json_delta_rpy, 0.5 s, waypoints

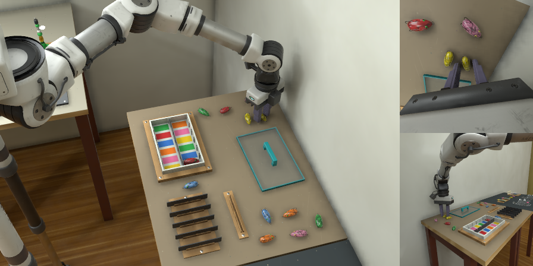R 849 48 17, 1 0 -100, 94 35 1, 30. Base. Camera 303 -786 1071, 25 60 -76, 93 -38 0

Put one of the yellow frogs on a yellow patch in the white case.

{"arm": {"position": {"x": -0.3, "y": 0.2, "z": -0.2}, "rotation": {"roll": 0.0, "pitch": 0.0, "yaw": -0.1}, "grip": 0.13}, "base": {"forward": -0.1, "left": 0.1, "turn_left": 0.0}}
